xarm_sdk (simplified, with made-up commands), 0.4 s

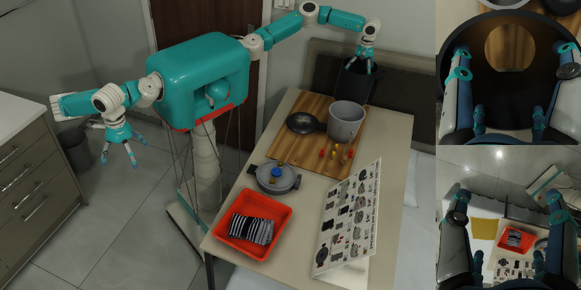R 321 -494 450, 0 0 -100, 0 100 0, 126, tips 0 -73 123, 72 0 123, 0 72 123, -72 0 123. L 331 727 286, -1 0 -100, -30 -95 0, 126, tips 0 79 117, 75 0 123, 0 -72 125, -75 0 123. Base. Camera 1149 -697 1239, -59 40 -70, 59 81 -3
right.set_servo_cartesian([320.5, -493.8, 450.4, -180.0, -0.1, -180.0])
right.set_gripper_position(850)
right.move_thumb(0.0, -72.6, 123.2)
right.move_index(72.4, 0.0, 123.3)
right.move_middle(0.0, 72.4, 123.3)
right.move_ring(-72.4, 0.0, 123.3)
left.set_servo_cartesian([331.1, 727.4, 286.4, 179.9, 0.3, -17.6])
left.set_gripper_position(850)
left.move_thumb(0.0, 79.0, 117.5)
left.move_index(75.2, 0.0, 123.2)
left.move_middle(0.0, -72.0, 124.7)
left.move_ring(-74.8, 0.0, 123.4)
base.move(0.0, 0.0, 0.0)

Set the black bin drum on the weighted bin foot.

right.set_servo_cartesian([320.1, -494.5, 450.2, -180.0, -0.1, -180.0])
right.move_index(72.3, 0.0, 123.3)
right.move_ring(-72.3, 0.0, 123.3)
left.set_servo_cartesian([336.0, 701.8, 361.1, 180.0, 0.1, -17.6])
left.move_thumb(0.0, 109.5, 92.0)
left.move_index(96.5, 0.0, 100.0)
left.move_middle(0.0, -96.9, 101.3)
left.move_ring(-97.0, 0.0, 100.8)
